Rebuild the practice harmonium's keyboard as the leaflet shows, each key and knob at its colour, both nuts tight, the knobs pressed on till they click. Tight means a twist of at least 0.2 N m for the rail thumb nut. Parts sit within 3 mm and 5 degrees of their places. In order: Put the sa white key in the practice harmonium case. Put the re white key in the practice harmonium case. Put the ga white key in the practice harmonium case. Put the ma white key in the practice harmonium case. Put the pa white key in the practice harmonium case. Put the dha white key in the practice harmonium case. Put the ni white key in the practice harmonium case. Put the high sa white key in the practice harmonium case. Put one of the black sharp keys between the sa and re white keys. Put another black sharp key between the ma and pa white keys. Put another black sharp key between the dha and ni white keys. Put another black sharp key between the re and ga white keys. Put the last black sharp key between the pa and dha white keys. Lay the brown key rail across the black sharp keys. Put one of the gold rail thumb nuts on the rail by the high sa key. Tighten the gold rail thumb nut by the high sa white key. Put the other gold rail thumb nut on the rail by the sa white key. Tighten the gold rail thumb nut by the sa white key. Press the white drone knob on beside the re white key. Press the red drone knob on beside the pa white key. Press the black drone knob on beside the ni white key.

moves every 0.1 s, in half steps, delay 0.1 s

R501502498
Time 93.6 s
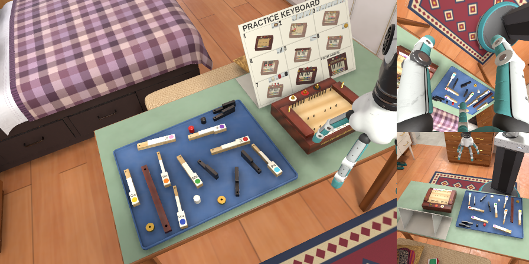C550 R562629336500600500400500491158t500410647i585472647m553573647r447573647l415472647e529514256

Ri502499499l498499499
Ri510497495l490497495
Ri519494489l481494489
Ri518494489l482494489
Ri516495489l484495489
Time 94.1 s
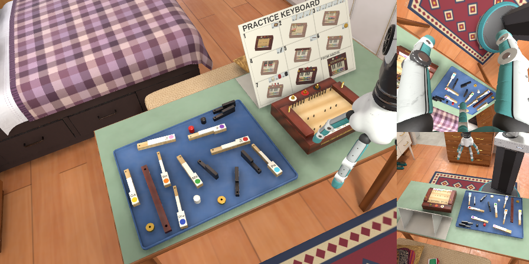C550 R562629336500600500400500492158t500410647i600467639m553573647r447573647l400467639e529514256

Ri512496490l488496490
hold
Ri505499496l495499496
Ri502500499l498500499
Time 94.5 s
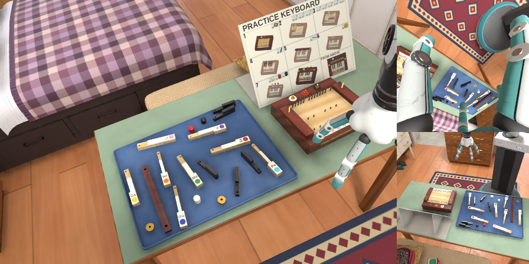C550 R562629336500600500400500492158t500410647i612464629m553573647r447573647l388464629e529514256

B503497503
B510490511
B520480522
B530472531
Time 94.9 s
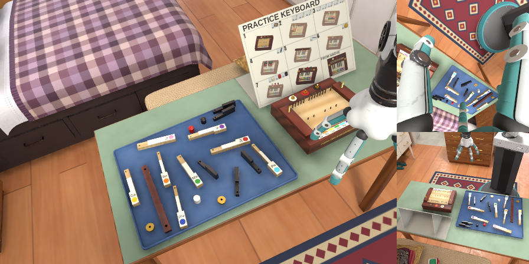C550 R561629341500600500401500488158t500410647i613464629m553573647r447573647l387464629e531514261

Ri500499500l500499500 B537465538
B541461543
B543460546
B543461545
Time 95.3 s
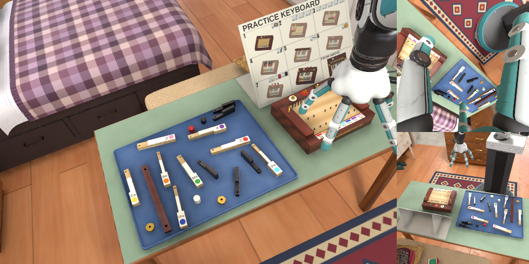C550 R560629366500600500403500475158t500410647i613463629m553573647r447573647l387463629e540514281

B540464541
B533469535
B525476527
B515485517
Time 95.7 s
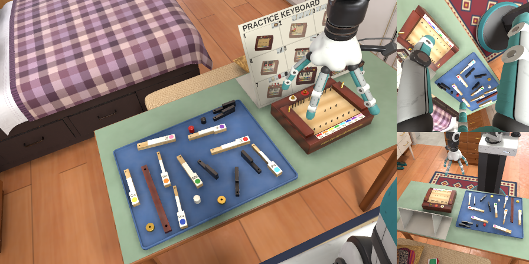C550 R555630386500600500406500465158t500410647i613463629m553573647r447573647l387463629e544514300

B506495507
hold
hold
hold
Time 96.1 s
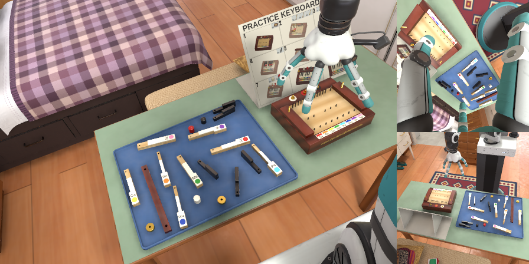C550 R554629387500600500407500464158t500410647i613463629m553573647r447573647l387463629e545514301

hold
R500502500
hold
hold
R501482498t500502500m499498500r501498500
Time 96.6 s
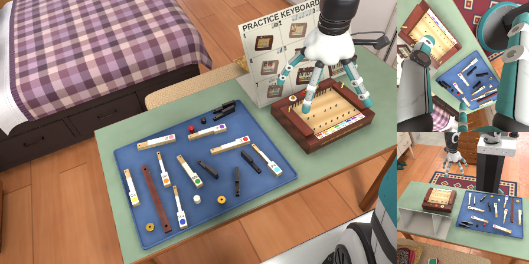C550 R554629388500600500407500464158t500410647i613463629m553573647r447573647l387463629e544514301

R496464500500504500500t500506500m497496500r503496500
R474464505500524500500t500509500m495493500r505493500
R448478512498544499500t500510500m494492500r506492500
R426504518498562499500t500510500m494491500r506491500
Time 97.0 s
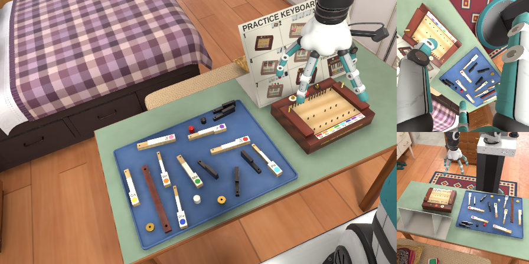C550 R548622389500600500402500481146t500419647i613463629m548566647r452566647l387463629e543514299

R415530520497574501500t500508500m494491500r506491500
R415556520497576501500t500506500m494491500r506491500
R417576519497572501500t500505500m493491500r507491500
R422588519499566502500t500505500m493491500r507491500
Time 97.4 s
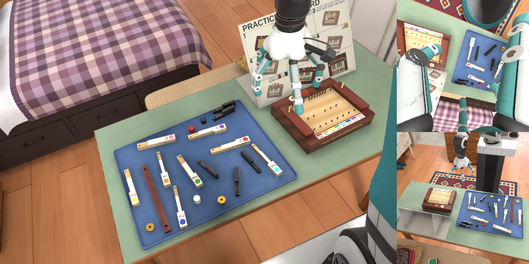C550 R529633394500600497407501536123t500428647i613463629m541555647r459555647l387463629e538518309

R429594517501564503500t500506500m493491500r507491500
R434596515501560503500t500508500m493491500r507491500
R439598513499554502500t500508500m493491500r507491500
R444602512500550504500t500509500m493491500r507491500
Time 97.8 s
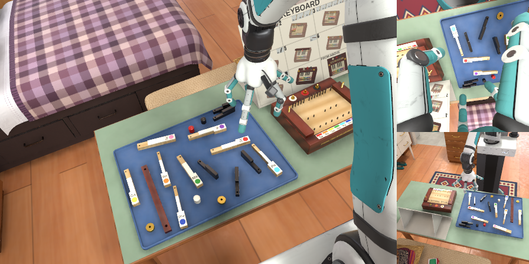C550 R514654397498600497433501574100t500437647i613463629m532545647r468545647l387463629e531526323

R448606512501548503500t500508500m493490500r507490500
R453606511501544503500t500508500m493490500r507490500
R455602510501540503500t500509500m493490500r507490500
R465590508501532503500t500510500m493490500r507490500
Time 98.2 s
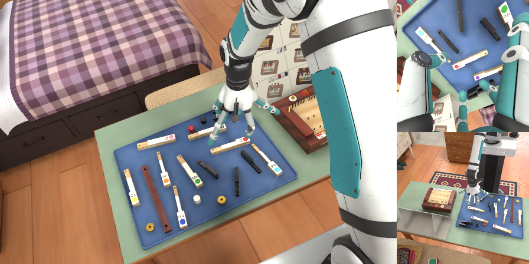C550 R502677400496600497462501592075t500447647i613463629m524534647r476534647l387463629e523539336

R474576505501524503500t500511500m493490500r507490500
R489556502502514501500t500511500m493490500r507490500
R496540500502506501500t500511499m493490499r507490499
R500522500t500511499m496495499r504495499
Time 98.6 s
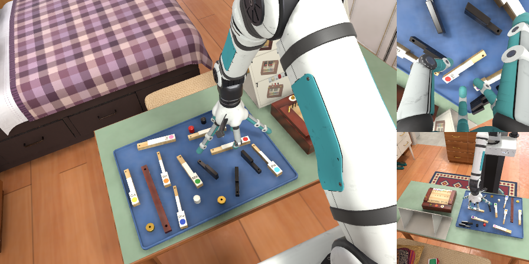C550 R498690401495600498473500596048t500460647i613463629m517523647r483523647l387463629e520548342

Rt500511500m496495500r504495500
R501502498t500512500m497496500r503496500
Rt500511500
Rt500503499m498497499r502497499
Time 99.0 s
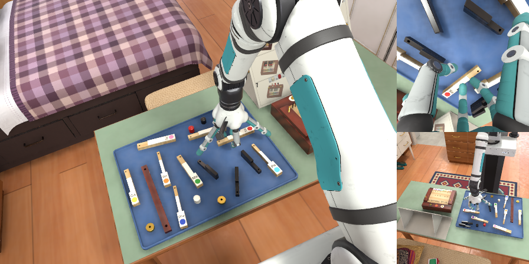C550 R498691401495600499473500596030t500474647i613463629m513518647r487517647l387463629e520549343

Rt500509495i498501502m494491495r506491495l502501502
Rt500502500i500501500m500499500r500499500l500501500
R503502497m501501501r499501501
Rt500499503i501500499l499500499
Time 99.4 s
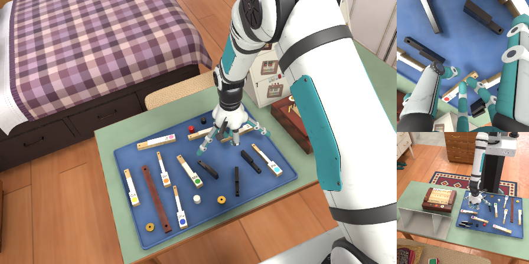C550 R498692401495600499473500596022t500478645i612464630m511514646r489514646l388464630e520549343

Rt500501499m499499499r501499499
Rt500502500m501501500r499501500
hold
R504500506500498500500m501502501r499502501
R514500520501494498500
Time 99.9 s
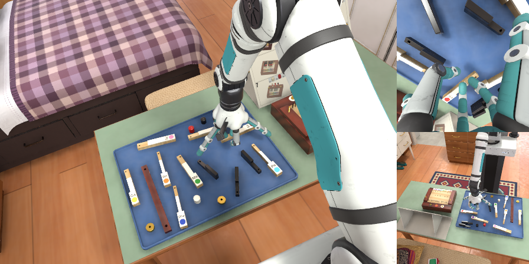C550 R498692401495600499473500596024t500480646i613464629m512516646r488516646l387464629e520549343

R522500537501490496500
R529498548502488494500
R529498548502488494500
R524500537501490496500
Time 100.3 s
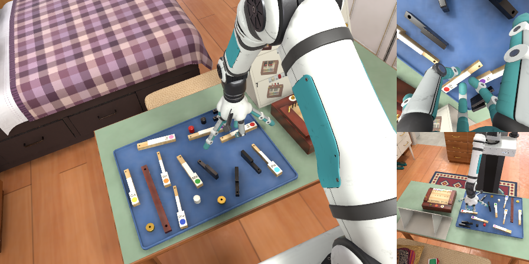C550 R504691411499600499464500593025t500480646i613464629m512517647r488516647l387464629e522553346

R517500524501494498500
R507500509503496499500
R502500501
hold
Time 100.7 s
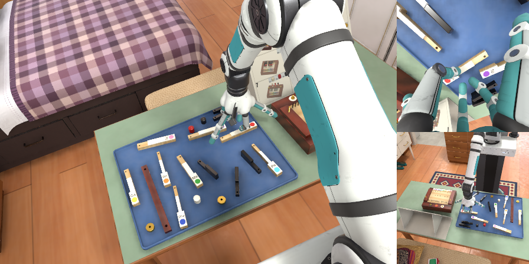C550 R506691414500600500461500592025t500480646i613464629m512517647r488516647l387464629e523554347

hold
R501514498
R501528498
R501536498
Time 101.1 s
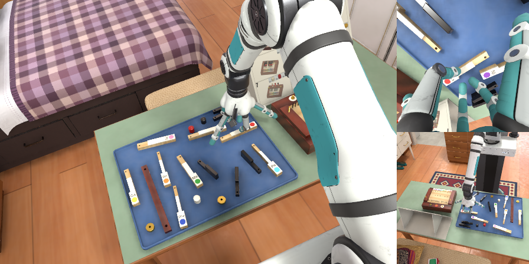C550 R506694414500600500461500592025t500480646i613464629m512517647r488516647l387464629e523556348

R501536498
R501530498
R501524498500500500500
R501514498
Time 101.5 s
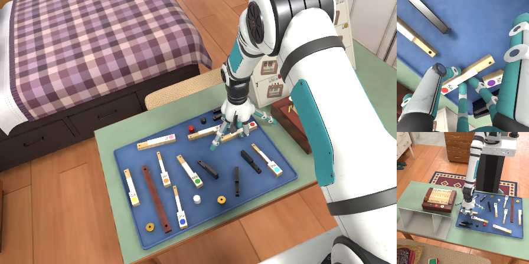C550 R506700414500600500461500592025t500480646i613464629m512517647r488516647l387464629e522561350

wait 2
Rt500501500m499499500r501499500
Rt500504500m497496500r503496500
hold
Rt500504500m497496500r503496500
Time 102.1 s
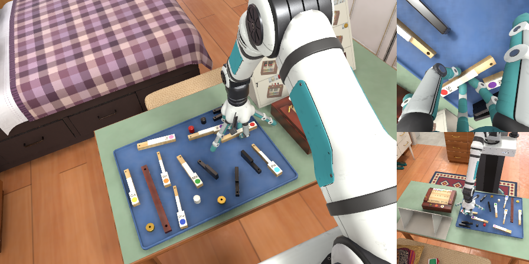C550 R506701414500600500461500592021t500482646i613464629m511515647r489515647l387464629e522561350

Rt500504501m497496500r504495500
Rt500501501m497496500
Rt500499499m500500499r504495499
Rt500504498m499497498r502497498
